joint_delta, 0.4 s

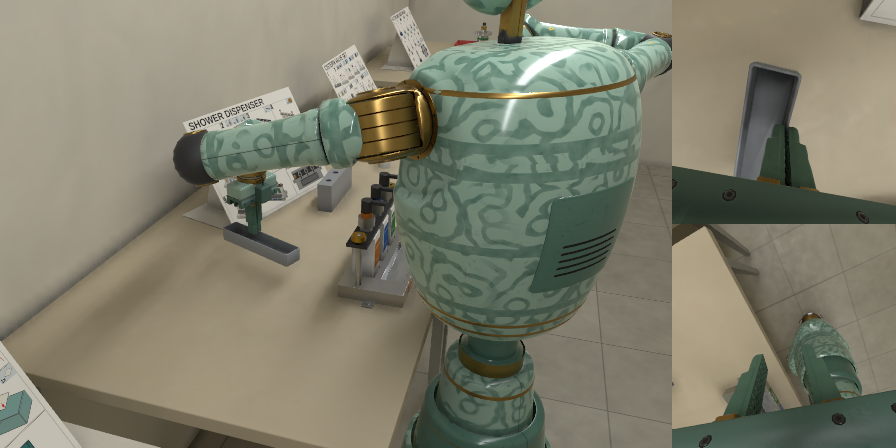R joints 99 77 -86 128 -124 117 72, 355 -335 270, 1 0 -100, -86 -51 -1, 37. L joints 74 49 -86 92 103 -93 -86, 488 280 87, 1 0 -100, 37 -93 0, 2. Torso joints 380. Base. Camera -695 759 730, 77 -45 -45, -50 -86 0

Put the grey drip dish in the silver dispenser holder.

L575524487725584394573498 B500500500
